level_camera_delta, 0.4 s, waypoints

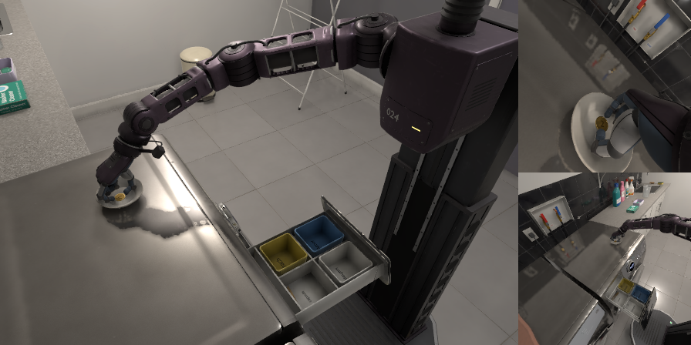R -335 645 648, -2 100 -2, -75 -3 -66, 13, tips 14 21 90, 15 57 92, 6 38 54, -8 36 48, -18 35 44. Camera 758, 0 66 75, 100 0 0

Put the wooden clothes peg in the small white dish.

R500456501500500500501t500500500i500502500m500500506r500499503l500499502
